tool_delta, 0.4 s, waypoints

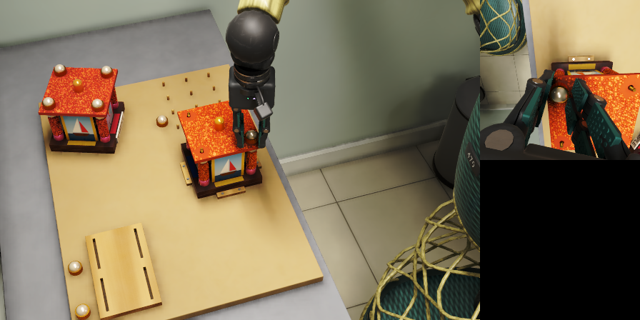R 23 914 848, 1 100 0, -100 1 2, 28. Camera 1077, 0 76 65, 100 0 0

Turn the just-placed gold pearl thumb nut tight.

R500499501500500401500
